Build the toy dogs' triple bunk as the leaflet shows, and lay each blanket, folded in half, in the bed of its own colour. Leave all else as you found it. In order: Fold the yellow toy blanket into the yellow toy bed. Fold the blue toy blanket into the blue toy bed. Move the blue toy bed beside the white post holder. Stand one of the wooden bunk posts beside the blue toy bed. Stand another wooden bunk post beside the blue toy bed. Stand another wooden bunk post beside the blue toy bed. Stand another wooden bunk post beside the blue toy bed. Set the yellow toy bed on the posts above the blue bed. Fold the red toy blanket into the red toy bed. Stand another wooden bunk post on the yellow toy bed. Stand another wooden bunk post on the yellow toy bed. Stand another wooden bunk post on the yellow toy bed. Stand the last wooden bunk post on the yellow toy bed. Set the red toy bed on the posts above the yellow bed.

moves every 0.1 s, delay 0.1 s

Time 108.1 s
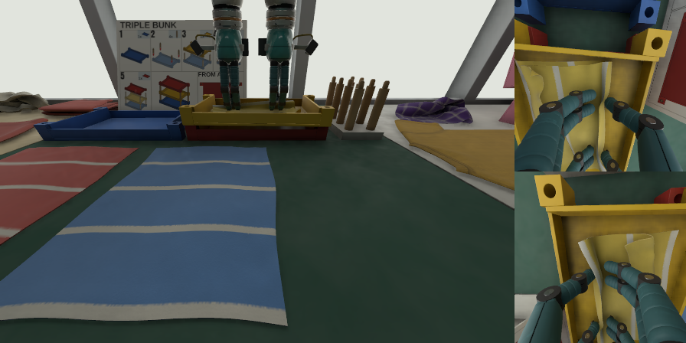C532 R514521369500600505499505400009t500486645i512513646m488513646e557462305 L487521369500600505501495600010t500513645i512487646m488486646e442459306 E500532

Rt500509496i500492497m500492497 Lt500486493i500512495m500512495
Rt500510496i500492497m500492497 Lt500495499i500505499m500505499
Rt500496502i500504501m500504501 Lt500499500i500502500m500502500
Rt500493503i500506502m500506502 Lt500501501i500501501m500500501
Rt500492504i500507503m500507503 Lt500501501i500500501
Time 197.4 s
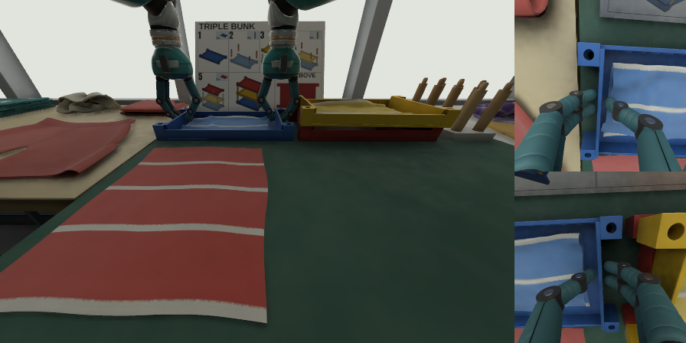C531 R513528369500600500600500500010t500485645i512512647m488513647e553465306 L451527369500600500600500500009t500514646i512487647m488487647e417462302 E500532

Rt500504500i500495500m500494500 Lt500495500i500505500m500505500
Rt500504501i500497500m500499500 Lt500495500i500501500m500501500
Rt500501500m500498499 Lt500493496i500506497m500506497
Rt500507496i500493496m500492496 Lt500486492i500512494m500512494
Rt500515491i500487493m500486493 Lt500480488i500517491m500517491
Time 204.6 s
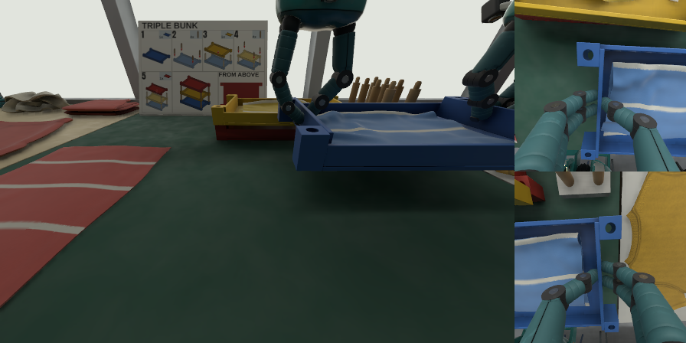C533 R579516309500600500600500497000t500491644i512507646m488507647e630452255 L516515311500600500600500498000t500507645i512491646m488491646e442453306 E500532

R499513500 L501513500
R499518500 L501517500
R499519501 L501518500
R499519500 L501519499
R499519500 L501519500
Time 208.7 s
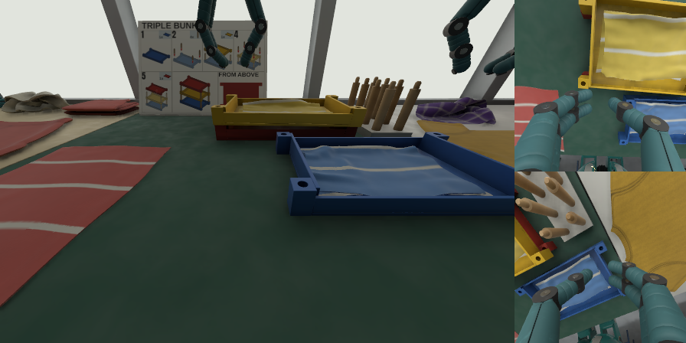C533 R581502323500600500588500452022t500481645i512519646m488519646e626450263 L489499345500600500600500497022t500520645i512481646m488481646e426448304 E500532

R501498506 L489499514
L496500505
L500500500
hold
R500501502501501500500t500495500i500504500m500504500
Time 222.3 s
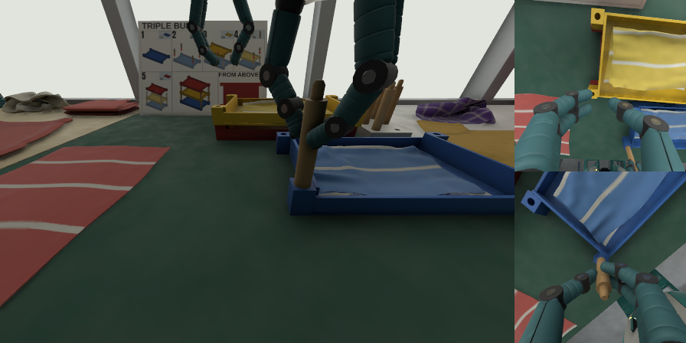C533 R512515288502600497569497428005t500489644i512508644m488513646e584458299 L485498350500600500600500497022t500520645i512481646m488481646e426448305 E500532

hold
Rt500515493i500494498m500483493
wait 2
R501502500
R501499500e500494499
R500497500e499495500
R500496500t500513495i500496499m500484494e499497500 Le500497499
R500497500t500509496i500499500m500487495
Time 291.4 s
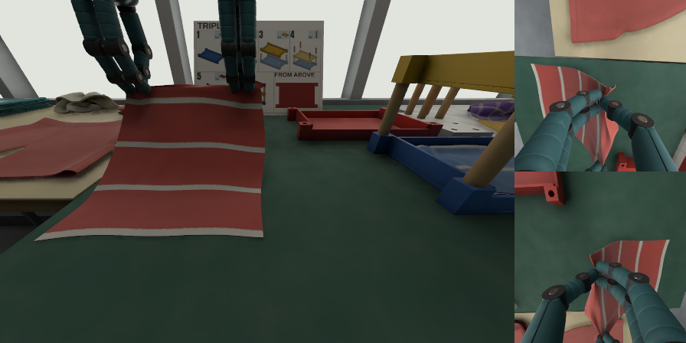C531 R494504323500600500501500400000t500490646i512502647m488500647e567448305 L456502322500600500499500600000t500507647i512494648m488495647e391439284 E500532

R500491500 L500492500
hold
L499500500
hold
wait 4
R500506498 L499507499
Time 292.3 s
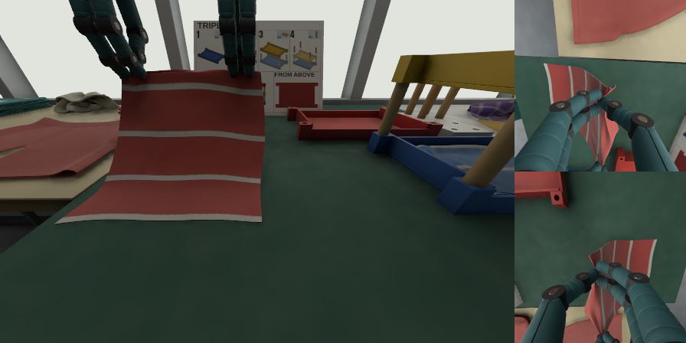C531 R494499323500600500501500400000t500490646i512502647m488500647e567446305 L456498323500600500499500600000t500507647i512494648m488495647e391438284 E500532

R500513497 L498513497
R499515495 L497515495
R499515493 L497514494
R500514491 L498513491
R500513489 L499512488
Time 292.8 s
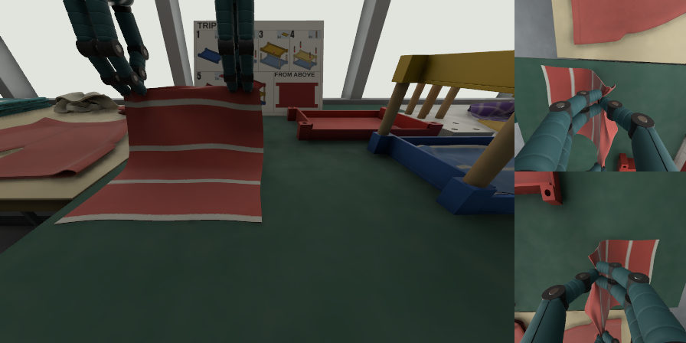C531 R494505320500600500501500400000t500490646i512502647m488500647e567449305 L455505321500600500499500600000t500507647i512494648m488495647e390440284 E500532

R500512486e502501500 L498511486
R500511483 L498511483
R500510481 L499511481
R501511481 L499511480
R501512482 L499511481
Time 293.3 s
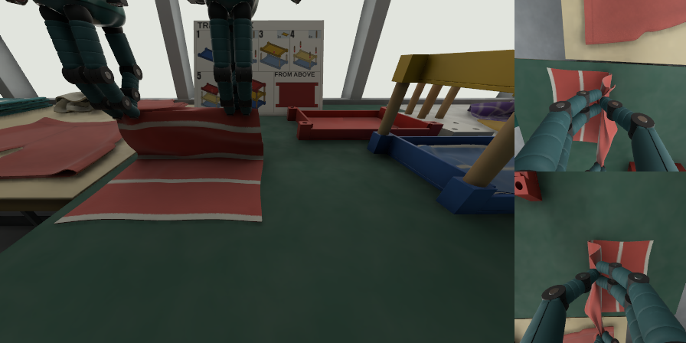C530 R494510313500600500501500400000t500490646i512502647m488500647e568449306 L455509313500600500500500600000t500507647i512494648m488495647e387440282 E500532

R500513483 L499512483e496500496
R500514484 L499514484
R500515485 L499514485
R500515486 L499514486
R501515487 L499514487
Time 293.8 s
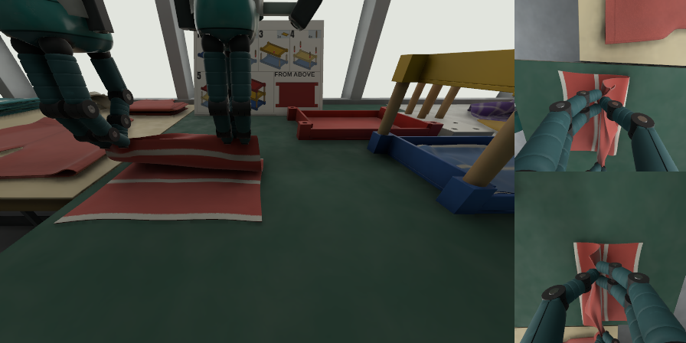C530 R493517303500600500501500400000t500490646i512502647m488501647e568453306 L454516304500600500500500600000t500507647i512494648m488495647e385442281 E500532

R501514489 L500514488
R501514490 L500514489
R501514491 L499514491
R500513493 L499512493
R500508496 L500507496
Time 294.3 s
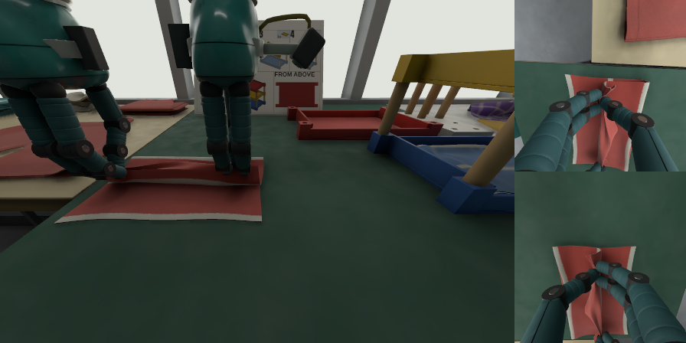C530 R494525297500600500501500400000t500490646i512502647m488501647e567457306 L454524298500600500500500600000t500507647i512494648m488495647e384446281 E500532

hold
L500500499
hold
hold
hold
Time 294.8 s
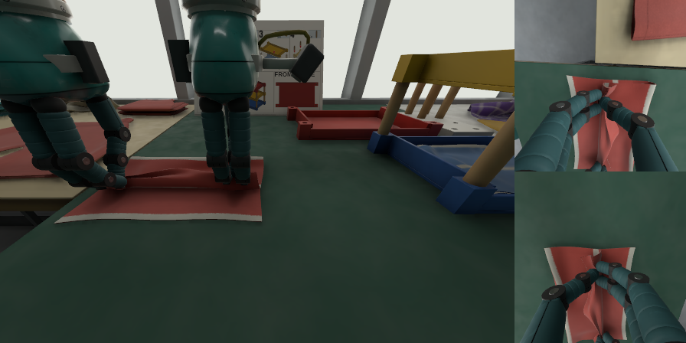C530 R493527296500600500501500400000t500490646i512502647m488501647e567459306 L454526297500600500500500600000t500507647i512494648m488495647e384447281 E500532

Rt500503498i500501499m500501499 Lt500496497i500503497m500502498
Rt500493499i500512500m500513500 Lt500508498i500492498m500491499
Rt500487500i500519500m500521500 Lt500516499i500484499m500483499
Rt500486500i500518500m500520500 Lt500517500i500483500m500482500
Rt500491500m500513500 Lt500511500i500489500m500488500
Rt500497500 Lt500504500i500495500m500495500
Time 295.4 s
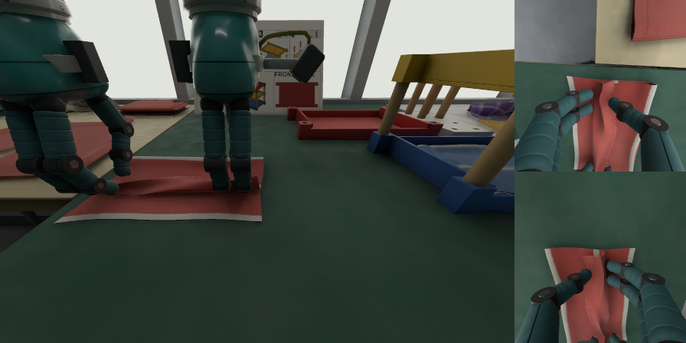C530 R494527296500600500501500400025t500478645i512520646m488520647e567459306 L454526297500600500500500600026t500522646i512480647m488480647e384447281 E500532

hold
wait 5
R500499500 L500499500
R500498500 L500498500
hold
hold
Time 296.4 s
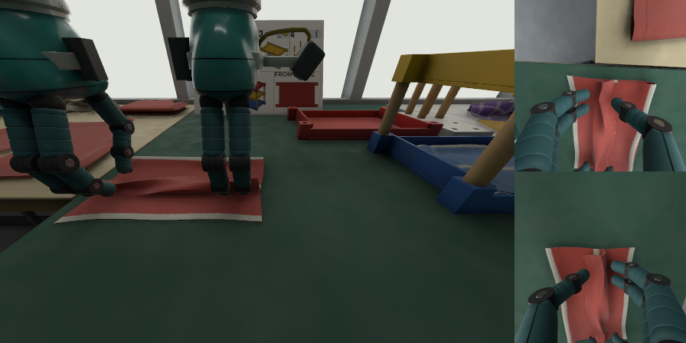C530 R494526296500600500501500400030t500476645i512523646m488523647e567458306 L454525297500600500500500600030t500524646i512477647m488477647e384446281 E500532

hold
R500492500 L500492501
R499483502 L500484502
R497481508 L502482508
R496484516 L504484516
R495490522 L506490522e510494508
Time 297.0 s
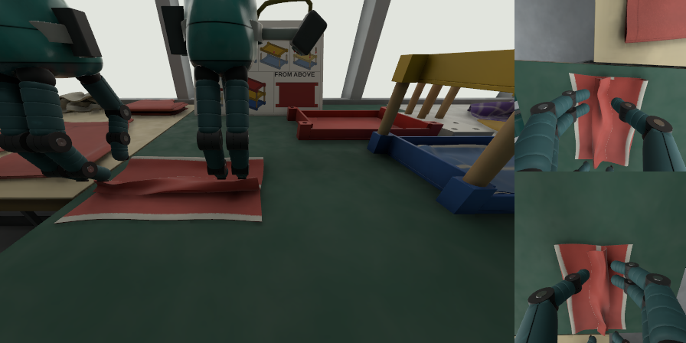C530 R493520298500600500501500400030t500476645i512523646m488523647e567455306 L455520298500600501500499600030t500524646i512477647m488477647e384444280 E500532

R494495524 L507496525
R494501524 L507501525
R495506523 L506505522
R495510521 L505509520
R496511517 L505511518
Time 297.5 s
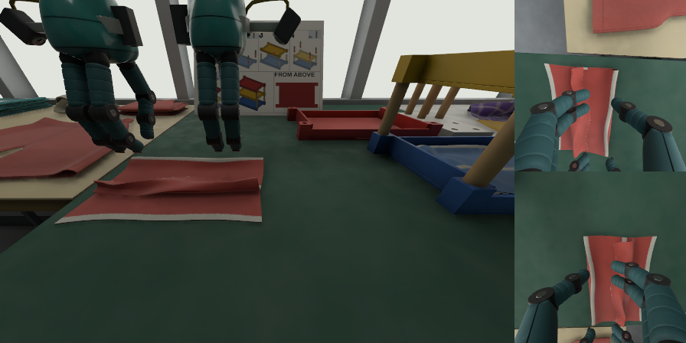C531 R490520310500600500501500400030t500476645i512523646m488523647e564456306 L458520310500600500499500600030t500524646i512477647m488477647e390445285 E500532

R498507510 L503508511
hold
hold
hold
R501503499 L500503499
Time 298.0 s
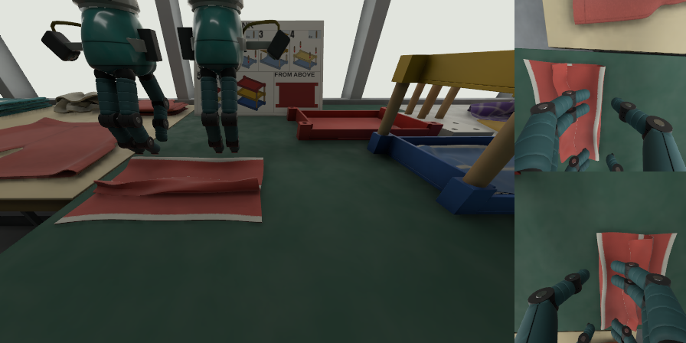C531 R489523315500600500501500400030t500476645i512523646m488523647e563458306 L459523315500600500499500600030t500524646i512477647m488477647e392448287 E500532

R502507498 L501506499
R502508498 L502508498
R502508498 L502509498
R502509499 L501509499
R501509499 L501508499
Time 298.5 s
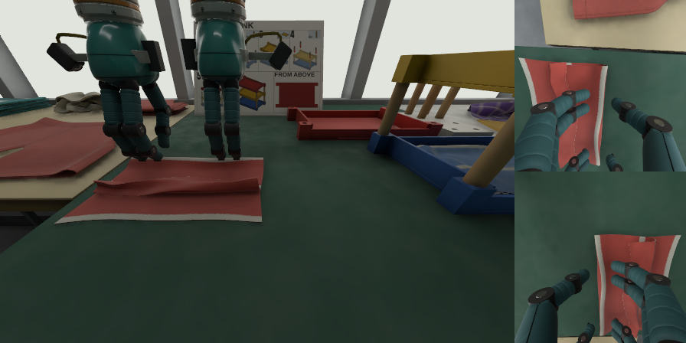C531 R490526314500600500501500400030t500476645i512523646m488523647e563460306 L460526315500600500499500600030t500524646i512477647m488477647e392449288 E500532

R500508499 L501508500
R500507499 L500507500
R500504500 L500504500
hold
hold
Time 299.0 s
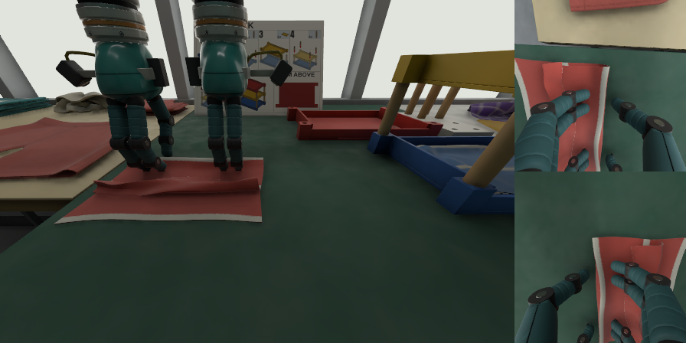C530 R490529314500600500501500400030t500476645i512523646m488523647e564461307 L460528315500600500500500600030t500524646i512477647m488477647e393450289 E500532

Rt500504500i500496500m500496500 Lt500496500i500504500m500504500
Rt500505500m500495500 Lt500495500i500505500m500505500
Ri500496500m500495500 Lt500495500i500505500
Rt500505500i500496500m500495500 Lt500495500i500505500m500505500
Rt500505500i500496500m500495500 Lt500495500i500505500m500505500
Ri500496500m500495500 Lt500495500i500505500m500505500
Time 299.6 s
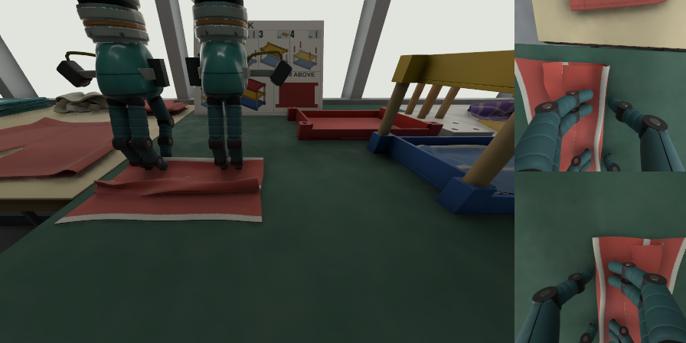C531 R490530314500600500501500400020t500481645i512519646m488518647e564462306 L460530315500600500499500600019t500519646i512482647m488482647e393451289 E500532

Rt500505500i500496500m500495500 Lt500495500i500505500m500505500
Rt500504500i500496500m500495500 Lt500495500i500505500m500505500
Rt500505500i500496500m500495500 Lt500495500i500505500m500505500
Rt500505500i500495500m500494500 Lt500495500i500505500m500505500
Rt500505500i500495500m500494500 Lt500495500i500505500m500505500
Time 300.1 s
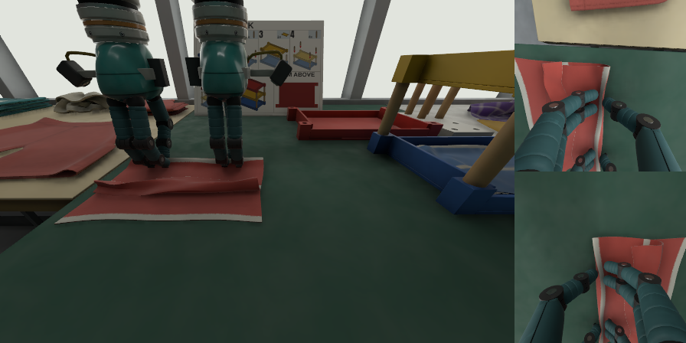C531 R490530314500600500501500400006t500488645i512513646m488511647e564462306 L460530315500600500499500600005t500511646i512490647m488489647e393451289 E500532

Rt500505500i500495500m500494500 Lt500495500i500505500m500505500
Rt500505500i500495500m500494499 Lt500495500i500506500m500505500
Rt500505500i500495500m500494499 Lt500494499i500506499m500506499
Rt500506500i500494500 Lt500497499i500505499m500505499
R501501500t500502499i500493499 Lt500493497i500506498m500506498
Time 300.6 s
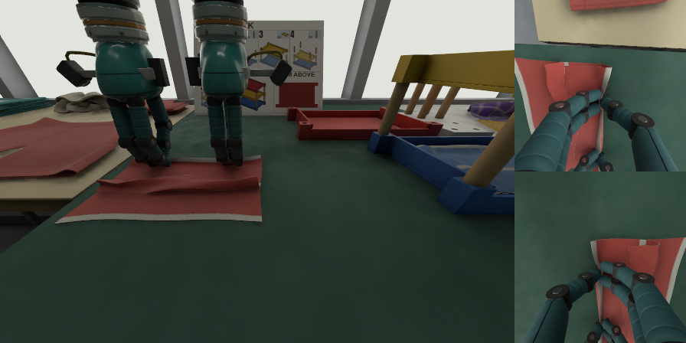C531 R490530314500600500501500400000t500493647i512508647m488505648e564462306 L460530315500600500499500600000t500508647i512494648m488493648e393451289 E500532

Rt500504498i500497498m500496498 Lt500489495i500509496m500508496
Rt500509496i500495497m500493497 Lt500488495i500510496m500509496
Rt500512495i500493497m500491496
Rt500513495i500493497m500490496
hold
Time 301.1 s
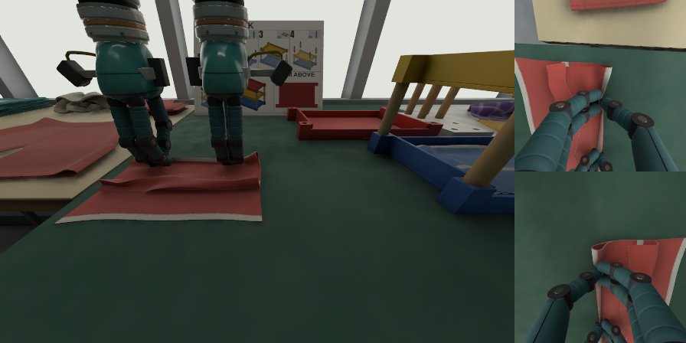C531 R490530314500600500501500400000t500494647i512503646m488505648e564462306 L460530315500600500499500600000t500508647i512494648m488494648e393451289 E500532

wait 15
R500499500 L500498500
R500497500 L500496500
R500495500 L500494500
R501493500 L499494500
R500493500 L500494500t500489495
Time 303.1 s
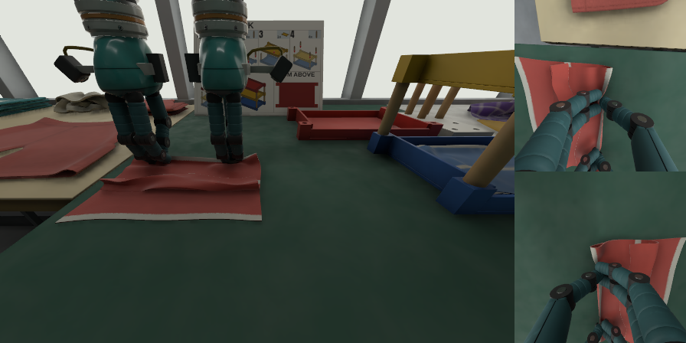C530 R490528314500600500501500400000t500498646i512502645m488502647e564460307 L460527315500600500500500600000t500507647i512494648m488495647e393449289 E500532

R499493500 L500493500e500494499
R500494500 L500493500e500494499
R500494500 L500494500e500494499
R500495500 L500495500e499497499
R500495501 L500495500e499498499
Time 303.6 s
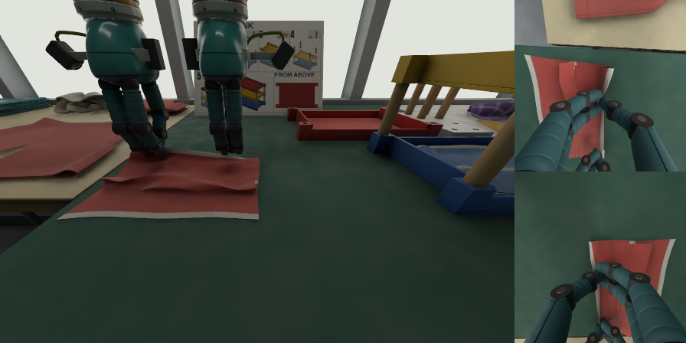C531 R490526314500600500501500400000t500498646i512502645m488502647e564460306 L460525314500600500499500600000t500507647i512494648m488495647e393448288 E500532

R500497500t500497500i500502501m500502499
hold
Ri500502501
Ri500502501
Rt500499500
Rt500499499m500499500
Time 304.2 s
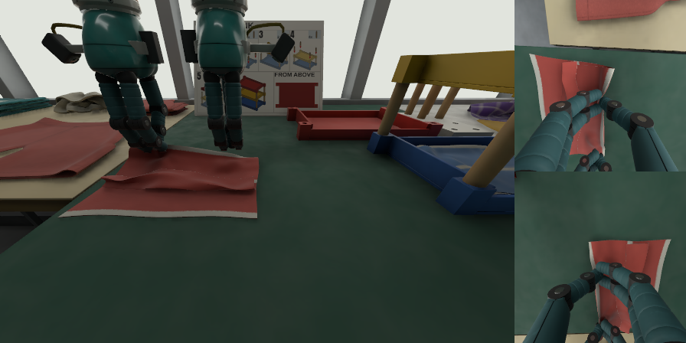C531 R490524314500600500501500400000t500496645i512502646m488504646e564459306 L460523314500600500499500600000t500507647i512494648m488495647e392447288 E500532

hold
Rt500500499
Rt500501499i500501500m500498499
hold
hold
hold
hold
hold
hold
hold
hold
hold
Ri500502501
hold
hold
hold
Rt500500499
hold
hold
hold
hold
hold
hold
hold
hold
hold
hold
hold
hold
hold
hold
Rt500501500i500501500
Ri500499500
Ri500499500
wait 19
R498500501
R496499502t500497500i500503500m500504500
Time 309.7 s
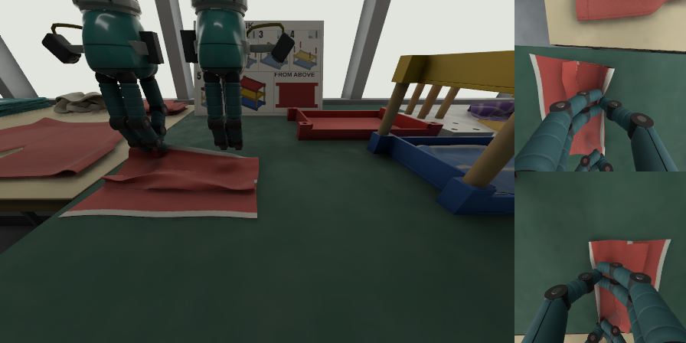C531 R490524314500600500501500400000t500494644i512503646m488503646e564459306 L460523314500600500499500600000t500507647i512494648m488496647e392447288 E500532

R496499502t500488501i500512501m500512501
R496500502t500481501i500518501m500518501
R495501502i500516501m500516501
R495501502i500510500
R496502502t500497500
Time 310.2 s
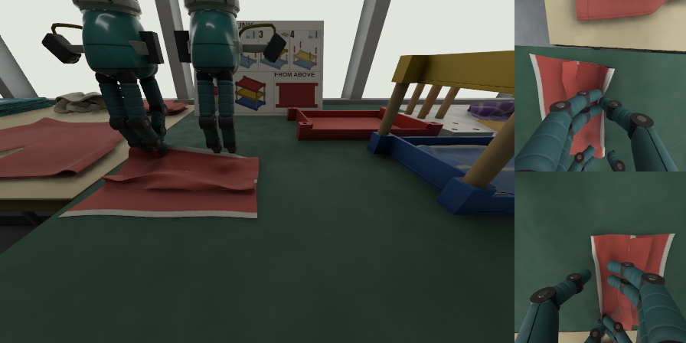C531 R487524315500600500501500400025t500477645i512519647m488519647e562459306 L460523314500600500499500600000t500507647i512494648m488496647e392447288 E500532

R498503501
R499506500
R499508500t500501500
R499509500
R500509500
